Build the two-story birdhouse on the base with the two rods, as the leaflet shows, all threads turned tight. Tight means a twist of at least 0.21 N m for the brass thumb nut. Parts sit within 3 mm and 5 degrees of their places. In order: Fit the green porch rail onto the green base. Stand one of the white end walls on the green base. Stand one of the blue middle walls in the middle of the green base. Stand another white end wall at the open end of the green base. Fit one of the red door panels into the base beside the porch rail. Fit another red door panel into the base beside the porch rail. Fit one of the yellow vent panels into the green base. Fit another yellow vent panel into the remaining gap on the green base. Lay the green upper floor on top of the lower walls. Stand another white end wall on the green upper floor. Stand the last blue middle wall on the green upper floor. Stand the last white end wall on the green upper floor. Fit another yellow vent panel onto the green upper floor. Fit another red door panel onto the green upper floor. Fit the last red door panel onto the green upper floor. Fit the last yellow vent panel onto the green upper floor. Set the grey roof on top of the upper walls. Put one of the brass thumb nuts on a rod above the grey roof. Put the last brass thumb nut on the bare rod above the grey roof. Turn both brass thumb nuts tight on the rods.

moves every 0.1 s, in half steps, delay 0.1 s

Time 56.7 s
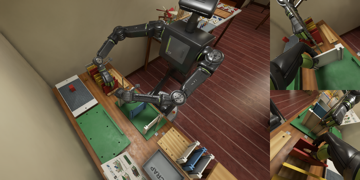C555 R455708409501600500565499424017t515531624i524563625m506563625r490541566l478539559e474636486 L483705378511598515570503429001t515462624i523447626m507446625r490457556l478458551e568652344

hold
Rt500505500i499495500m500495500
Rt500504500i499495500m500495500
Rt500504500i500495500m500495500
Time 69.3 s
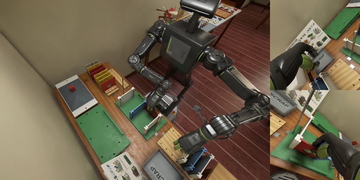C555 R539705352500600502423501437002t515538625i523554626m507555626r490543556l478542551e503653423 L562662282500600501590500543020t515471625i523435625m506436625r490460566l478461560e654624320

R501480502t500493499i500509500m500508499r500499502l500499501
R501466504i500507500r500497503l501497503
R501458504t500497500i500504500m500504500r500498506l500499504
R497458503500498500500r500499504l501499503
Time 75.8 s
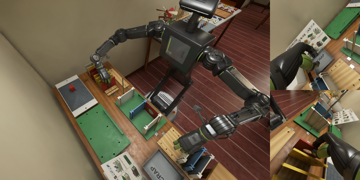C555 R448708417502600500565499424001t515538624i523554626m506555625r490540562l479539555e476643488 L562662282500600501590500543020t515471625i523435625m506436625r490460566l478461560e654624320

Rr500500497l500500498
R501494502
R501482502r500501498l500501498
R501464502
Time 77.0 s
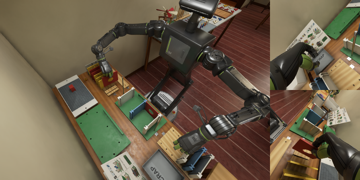C555 R455687415501600502557502418001t515538624i524554625m507554625r490542556l478542551e476634497 L562662282500600501590500543020t515471625i523435625m506436625r490460566l478461560e654624320

R585418478509540504500
R584422474511542501500
R581426470513544501500
R580432466513546501500
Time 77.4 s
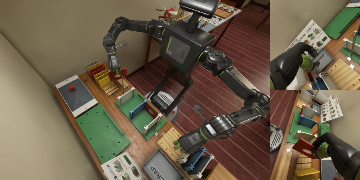C555 R472669410499599510530510405001t515538624i524554625m507554625r490542556l478542551e476626502 L562662283500600501590500543020t515471625i523435625m506436625r490460566l478461560e654624320

R576442459514548498500
R576456451515550496500
R576472443517554495500
R572488436517556495500e491468389
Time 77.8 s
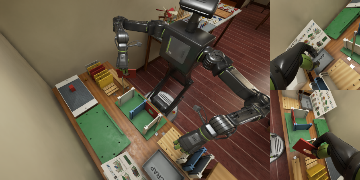C555 R491657400506597522491522403001t515538624i524554625m507554625r490542556l478542551e473619489 L562662282500600501590500543020t515471625i523435625m506436625r490460566l478461560e654624320

R558506429514558492500e502476384
R542520425514562490500e511486385
R526532425514562490500
R510538429512558489500
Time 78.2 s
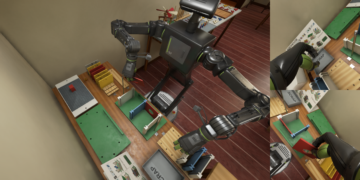C555 R503659384522594528453535419001t515538624i524554625m507554625r490542556l478542551e472614465 L562663282500600501590500543020t515471625i523435625m506436625r490460566l478461560e654624320

R502540446508546490500
R497532466505532495500
R498522484501518498500
R500510494
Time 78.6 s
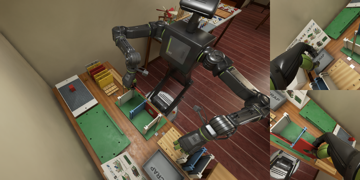C555 R504667373536590525433543440001t515538624i524554625m507554625r490542556l478542551e476617450 L562662282500600501590500543020t515471625i523435625m506436625r490460566l478461560e654624320

R500504500
hold
hold
hold
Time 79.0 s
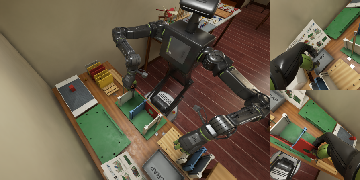C555 R504668372536590524432543440001t515538624i524554625m507554625r490542556l478542551e476618449 L562662282500600501590500543020t515471625i523435625m506436625r490460566l478461560e654624320

R501498502500502500500
hold
R502502506
R504510507499498502500
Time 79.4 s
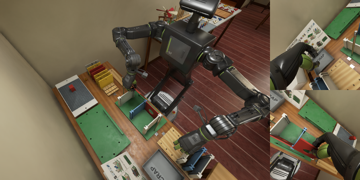C555 R504668372536590524432543441001t515538624i524554625m507554625r490542556l478542551e476618449 L562662282500600501590500543020t515471625i523435625m506436625r490460566l478461560e654624320

R504514509499498504500
R502512508
R502508506501500502500
hold
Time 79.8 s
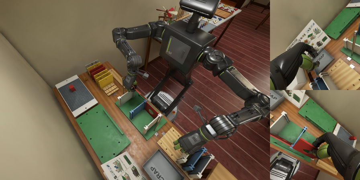C555 R505671373534591524431541440001t515538624i524554625m507554625r490542556l478542551e476619449 L562662282500600501590500543020t515471625i523435625m506436625r490460566l478461560e654624320

R501500504
R501498504
hold
hold
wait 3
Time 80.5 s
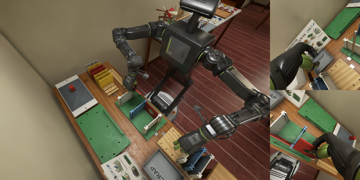C555 R505672373534591524431541440001t515538624i524554625m507554625r490542556l478542551e476620449 L562662282500600501590500543020t515471625i523435625m506436625r490460566l478461560e654624320

hold
R499498504
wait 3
R502504506
R504510507
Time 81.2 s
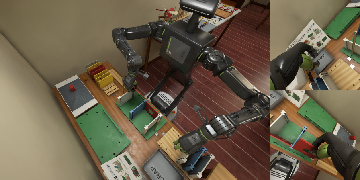C555 R505672373534591524431541440001t515538624i524554625m507554625r490542556l478542551e476620450 L562662282500600501590500543020t515471625i523435625m506436625r490460566l478461560e654624320

R502512506498500501500
R501510504498498501500
R499506502498496499500
R496502501498494499500
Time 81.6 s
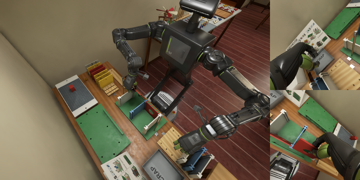C555 R505675374533591523432540439001t515538624i524554625m507554625r490542556l478542551e476621450 L562662282500600501590500543020t515471625i523435625m506436625r490460566l478461560e654624320

R493500504
R494500508500498500500
R500500506501498502500
R504500501503498503500
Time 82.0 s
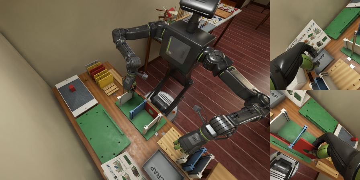C555 R504675374533591524433540437001t515538624i524554625m507554625r490542556l478542551e475622452 L562662282500600501590500543020t515471625i523435625m506436625r490460566l478461560e654624320

R506500498505498505500
R505502497505500505500
R503502497504504507500
R502500499502508508500
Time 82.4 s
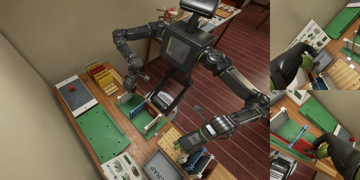C555 R505676373530592527432540438001t515538624i524554625m507554625r490542556l478542551e476621449 L562662282500600501590500543020t515471625i523435625m506436625r490460566l478461560e654624320

R507496504496506509500
R511494510490502511500
R509494510492500508500
hold
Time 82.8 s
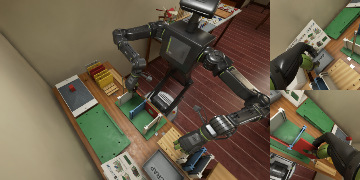C555 R506676374524594523428533439001t515538624i524554625m507554625r490542556l478542551e477621448 L562662282500600501590500543020t515471625i523435625m506436625r490460566l478461560e654624320

hold
hold
R511494510493500506500
R519492518485500514500e496488507
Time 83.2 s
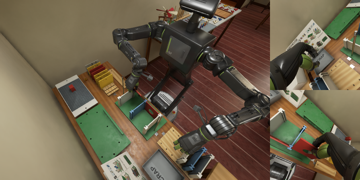C555 R506676374523595522427532439001t515538624i524554625m507554625r490542556l478542551e477620448 L562662282500600501590500543020t515471625i523435625m506436625r490460566l478461560e654624320

R525492522482500519500
R525494524481500522500
R525500522482500519500
R522502519486500516500
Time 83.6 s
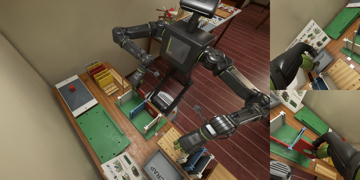C555 R511675378508599509424512436001t515538624i524554625m507554625r490542556l478542551e476619450 L563662282500600501590500543020t515471625i523435625m506436625r490460566l478461560e654624320

R520514520488500516500t502513496m499492496r500501500
R517524518488500516500
R512544513
R504562507e506534492
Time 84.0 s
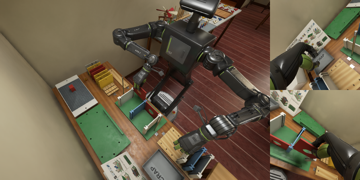C555 R514679380497600499424497435001t515538624i524554625m506554625r490543556l478542551e476621448 L562662282500600501590500543020t515471625i523435625m506436625r490460566l478461560e654624320

R499574502500500500500e505536495
R499572502
R501568502
R501560504
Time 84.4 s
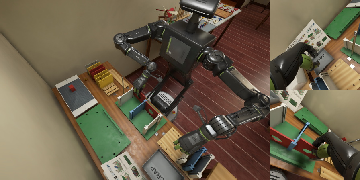C555 R514695381497600499424497435001t515538624i524554625m506554625r490543556l478542551e477629447 L562662282500600501590500543020t515471625i523435625m506436625r490460566l478461560e654624320

R501546504
R501528502
R501516502e503504495
R499508502
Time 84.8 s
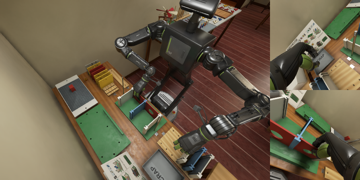C555 R514704381497600499424497435001t515538624i524554625m506554625r490543556l478542551e479636447 L562662282500600501590500543020t515471625i523435625m506436625r490460566l478461560e654624320

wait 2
Rt501510497i499495499m499495498
R501496502t500503499i500498499m500498499
Rt500499500i500501500m500501500
R501492504t500497500i500503500m500503500
